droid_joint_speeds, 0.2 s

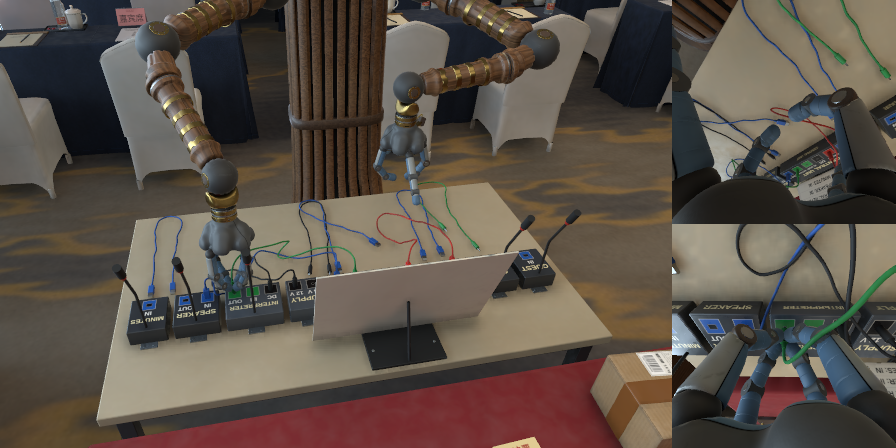R joints 50 86 -119 76 84 -51 -14, 801 -443 80, 21 -2 -98, 70 70 13, 6, tips 0 -13 178, 14 0 178, 1 13 177, -12 -2 177. L joints 38 77 -104 120 71 -85 -6, 532 67 164, 0 0 -100, 0 100 0, 24, tips 0 22 163, 146 0 157, 0 -22 163, -146 0 157. Torso joints 385. Base. Camera 1771 -372 965, -79 16 -60, 19 98 0

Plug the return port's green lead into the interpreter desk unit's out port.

[0.00, 0.00, 0.00, 0.00, 0.00, 0.00, 0.00, 1.00, 0.000, 0.000, 0.000, 0.000, 0.000, 0.000, 0.000, 0.000, 0.000, 0.000, 0.000, 0.000, 0.00, 0.00, 0.00, 0.00, 0.00, 0.00, 0.00, 0.88, 0.000, 0.000, 0.000, 0.000, 0.000, 0.000, 0.000, 0.000, 0.000, 0.000, 0.000, 0.000, 0.000, 0.000, 0.000, 0.00]
